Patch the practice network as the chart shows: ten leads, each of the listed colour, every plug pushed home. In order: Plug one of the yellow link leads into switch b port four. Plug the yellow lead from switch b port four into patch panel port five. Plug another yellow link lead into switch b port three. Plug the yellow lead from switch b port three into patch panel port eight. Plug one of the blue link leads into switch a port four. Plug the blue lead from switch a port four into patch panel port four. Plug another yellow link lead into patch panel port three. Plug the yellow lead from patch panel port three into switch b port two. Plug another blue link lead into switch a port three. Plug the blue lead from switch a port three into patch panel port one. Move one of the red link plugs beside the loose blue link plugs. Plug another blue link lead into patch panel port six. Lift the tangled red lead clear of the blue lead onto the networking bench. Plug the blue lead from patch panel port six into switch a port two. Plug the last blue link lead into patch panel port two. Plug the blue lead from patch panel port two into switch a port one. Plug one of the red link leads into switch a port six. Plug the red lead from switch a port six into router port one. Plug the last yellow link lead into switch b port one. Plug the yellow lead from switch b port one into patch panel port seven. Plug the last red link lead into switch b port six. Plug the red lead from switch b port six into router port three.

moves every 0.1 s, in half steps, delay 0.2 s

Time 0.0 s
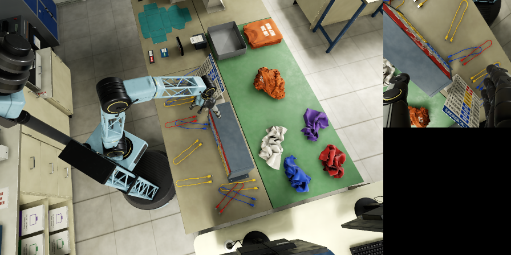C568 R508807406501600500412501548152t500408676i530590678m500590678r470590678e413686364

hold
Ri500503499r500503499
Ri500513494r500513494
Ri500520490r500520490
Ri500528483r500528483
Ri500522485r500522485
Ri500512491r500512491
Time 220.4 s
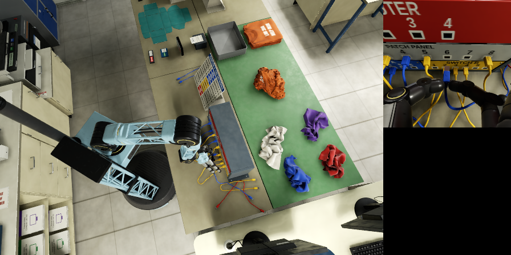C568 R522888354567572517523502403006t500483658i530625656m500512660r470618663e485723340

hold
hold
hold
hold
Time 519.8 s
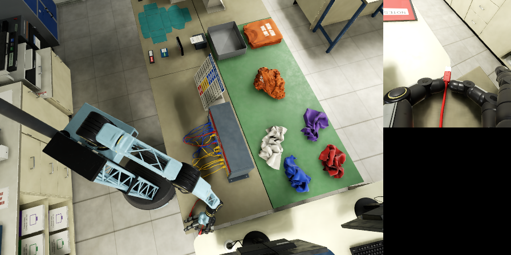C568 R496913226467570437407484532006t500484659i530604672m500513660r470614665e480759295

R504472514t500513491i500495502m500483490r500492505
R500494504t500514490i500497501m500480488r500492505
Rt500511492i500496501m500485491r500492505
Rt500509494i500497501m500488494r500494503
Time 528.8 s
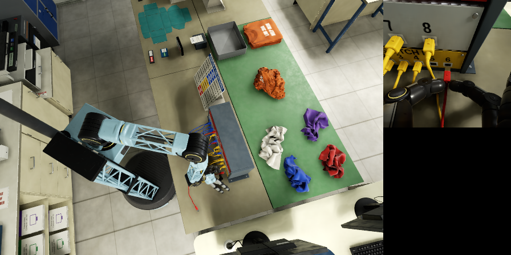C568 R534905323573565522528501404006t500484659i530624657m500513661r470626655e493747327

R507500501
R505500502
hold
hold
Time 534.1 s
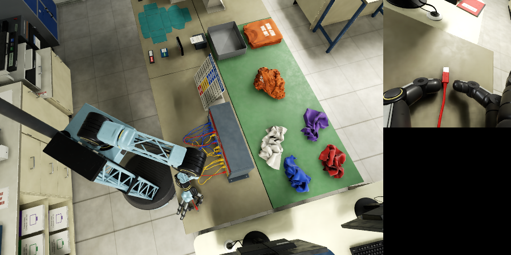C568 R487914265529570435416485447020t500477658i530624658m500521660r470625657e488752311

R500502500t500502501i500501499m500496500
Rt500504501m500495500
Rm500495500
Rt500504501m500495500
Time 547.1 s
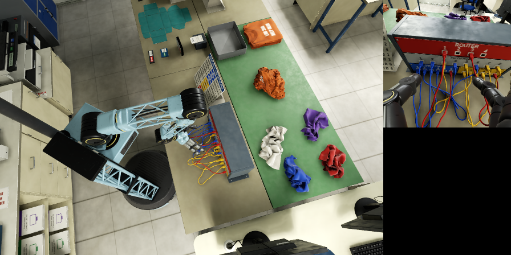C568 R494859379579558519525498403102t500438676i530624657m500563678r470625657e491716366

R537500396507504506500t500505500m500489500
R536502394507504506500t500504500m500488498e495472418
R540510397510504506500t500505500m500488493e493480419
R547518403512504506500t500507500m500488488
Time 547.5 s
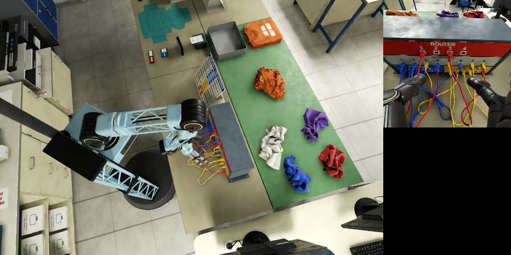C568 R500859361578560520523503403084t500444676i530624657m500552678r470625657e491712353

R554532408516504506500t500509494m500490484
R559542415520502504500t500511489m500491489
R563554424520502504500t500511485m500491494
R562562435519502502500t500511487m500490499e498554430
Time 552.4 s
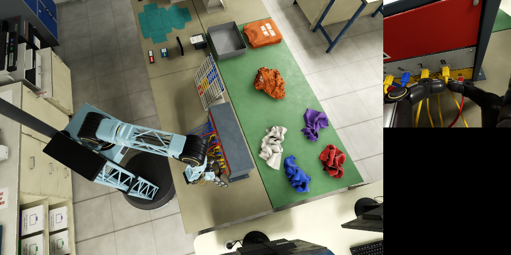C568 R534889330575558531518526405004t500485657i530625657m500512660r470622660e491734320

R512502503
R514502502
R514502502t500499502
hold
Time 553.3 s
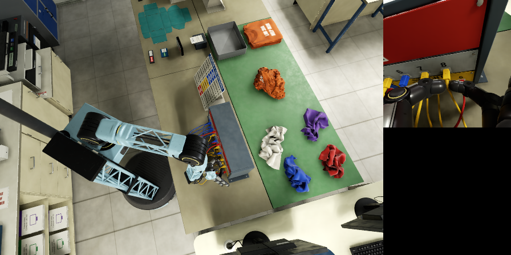C568 R536889331575558531519526405004t500486656i530625657m500513660r470622659e491735321

R497500499t500481505m500512500
Rt500478504m500511500
R493494499t500481501m500511500
R477486493t500490499m500511501
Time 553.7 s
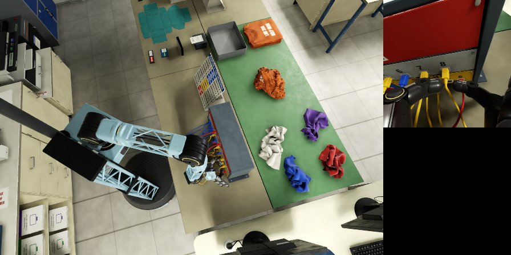C568 R535889330575558531519526405020t500478659i530625657m500521660r470622659e491735320

R458468482497500499500t500493504m500511506
R443450474494500501500t500494510m500511511e494454496
R442432466491500500500t500493513m500510513e492438502
R446420457487498500500t500492512m500511512e487422502
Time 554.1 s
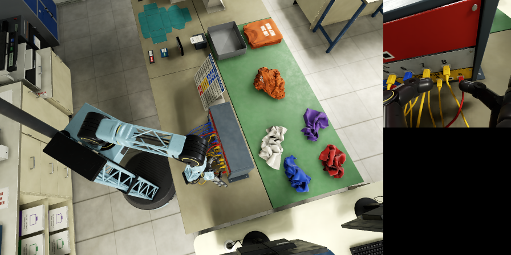C568 R531886329576558530519525405050t500461660i530625657m500534662r470622659e490732319

R455416446482498500500t500491507m500510507
R459418433480500500500t500490503m500511503
R464428424482500500500t500489501m500510501
R468438418482498500500t500489500m500511500
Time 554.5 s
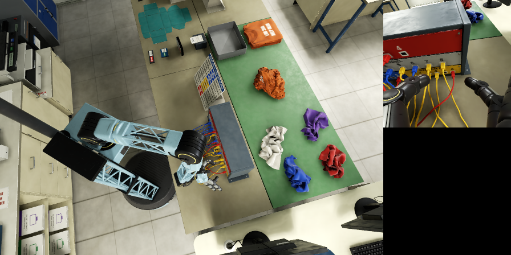C568 R520871320575561525519516403076t500450675i530625657m500549677r470622659e488717320

R475450423485498501500t500488500m500511500
R482460438487500502500
R488474461491500500500e493478499
R494488483
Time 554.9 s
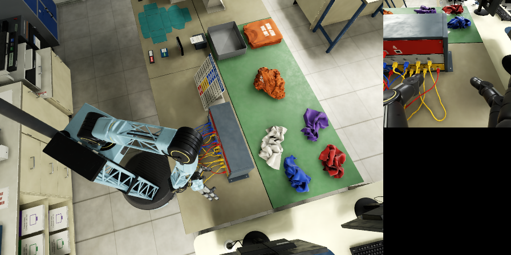C568 R513858304575564517519504402101t500437676i530625657m500562678r470622659e483704317

hold
hold
hold
hold
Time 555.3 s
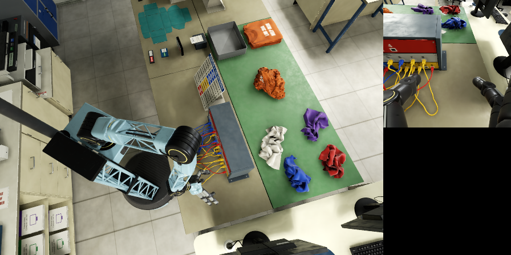C568 R512855299575564515520500402110t500432676i530625657m500566678r470622659e482701317

hold
R501502502
hold
hold
hold
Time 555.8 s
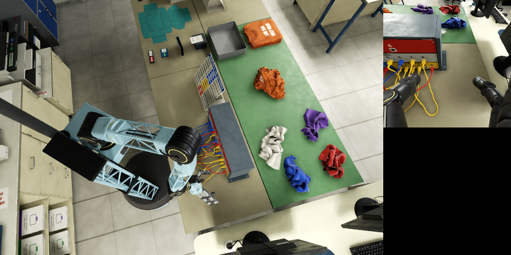C568 R512855299575564515519500402110t500432676i530625657m500566678r470622659e482701317

hold
hold
hold
hold
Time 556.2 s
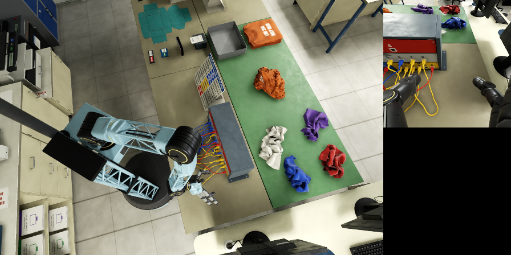C568 R512855299575564515519500402110t500432676i530625657m500566678r470622659e482701317

hold
hold
hold
hold
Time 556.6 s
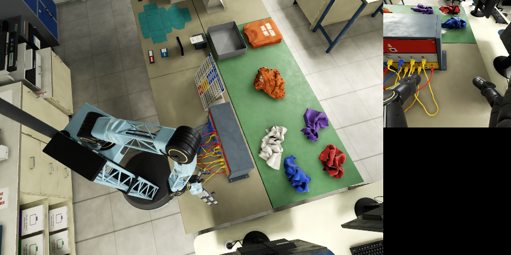C568 R512855299575564515519500402110t500432676i530625657m500566678r470622659e482701317

done
